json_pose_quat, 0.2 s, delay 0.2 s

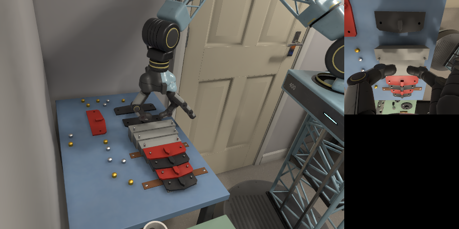R 657 -25 89, -1 4 -100, -97 -23 0, 24, tips 0 -25 158, 30 125 157, 0 22 160, -30 125 157. Camera 743 665 555, -17 -83 -54, -99 13 11
{"arm": {"position": [0.657, -0.025, 0.089], "rotation": [0.013, -0.784, 0.621, 0.019], "gripper": 0.024, "thumb": [0.000, -0.025, 0.158], "index": [0.030, 0.125, 0.157], "middle": [0.000, 0.022, 0.160], "ring": [-0.030, 0.125, 0.157]}}

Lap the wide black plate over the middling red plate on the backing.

{"arm": {"position": [0.687, -0.115, 0.070], "rotation": [0.000, -0.764, 0.645, -0.001], "index": [0.030, 0.124, 0.157]}}
